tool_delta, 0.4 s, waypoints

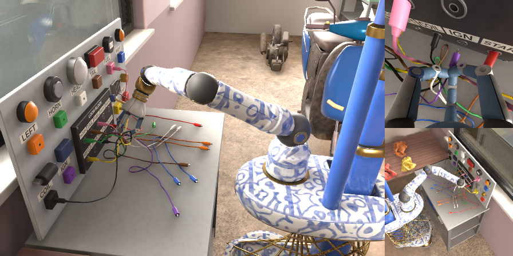R -262 673 1076, -44 82 -37, 21 50 84, 0, tips 0 -6 133, 9 1 130, 2 8 134. Base. Camera 742, 0 51 86, 100 -1 0

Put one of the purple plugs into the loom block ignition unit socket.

R505500504501500502501t500511491i488498492m512484485 B500500500
